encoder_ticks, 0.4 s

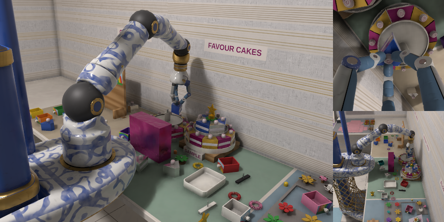R joints -12 50 5 66 -2 63 -107, 631 162 948, 1 4 -100, -55 84 3, 12, tips 0 -14 146, 12 7 146, -12 6 145. Torso joints 558. Base. Camera -321 -692 1391, 67 65 -36, 70 -71 2
1911,2615,2108,2800,2024,2762,832,12,0,-14,146,12,7,146,-12,6,145,558,0,0,2048

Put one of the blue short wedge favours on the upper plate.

1900,2651,2104,2788,2007,2753,827,0,0,-6,142,1,0,140,-2,1,140,558,0,0,2048
